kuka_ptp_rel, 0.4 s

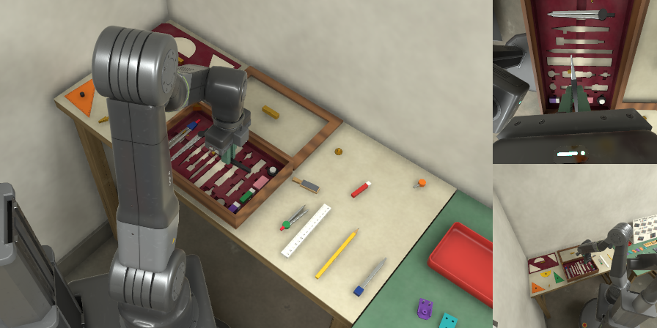R joints -63 22 107 1 51 -69, 282 295 96, -2 1 -100, 76 65 -1, 9. Torso joints 370. Base. Camera 109 -518 1148, 16 59 -79, 97 -25 0

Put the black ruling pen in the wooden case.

PTP_REL {A1 -5.84, A2 4.70, A3 -2.93, A4 0.06, A5 -1.15, A6 -27.50}
GRIP(0.0)
